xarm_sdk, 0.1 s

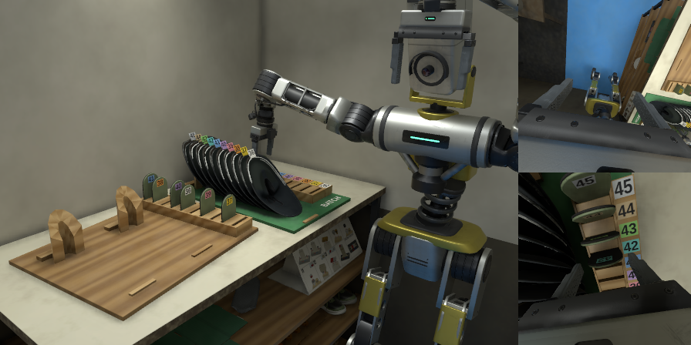R -93 -693 137, 0 -11 -99, -100 0 0, 82. L 395 84 531, 0 0 -100, 0 -100 0, 110. Base. Camera 1246 375 628, -74 -60 -31, -63 78 1
right.set_servo_cartesian([-93.4, -692.5, 136.8, 179.8, -6.1, -90.1])
right.set_gripper_position(631)
left.set_servo_cartesian([394.9, 84.1, 531.2, 179.9, 0.0, 0.1])
left.set_gripper_position(850)
base.move(0.0, 0.0, 0.0)

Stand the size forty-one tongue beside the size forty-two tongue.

right.set_servo_cartesian([-93.4, -692.5, 186.9, 179.8, -6.1, -90.1])
right.set_gripper_position(677)
left.set_servo_cartesian([394.8, 84.2, 531.2, 179.9, 0.0, 0.1])
base.move(0.1, 0.0, 0.0)
